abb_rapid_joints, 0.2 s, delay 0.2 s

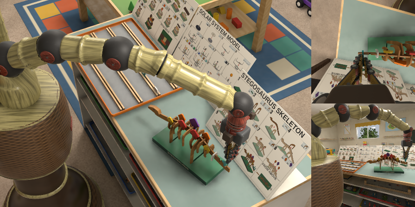R joints 22 62 11 39 0 68 119, 800 -303 154, -1 1 -100, -63 78 1, 4. Torso joints 249. Camera 462 -1217 1466, 5 67 -74, 100 -9 -1
MoveAbsJ [21.7,62.0,10.9,38.9,0.3,68.4,119.4], vmax, fine, tool0;
g_MoveTo 4.0;
Set_torso [249.2];

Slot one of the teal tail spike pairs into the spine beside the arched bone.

MoveAbsJ [21.7,62.7,11.2,38.7,0.4,67.5,119.3], vmax, fine, tool0;
g_MoveTo 0.0;
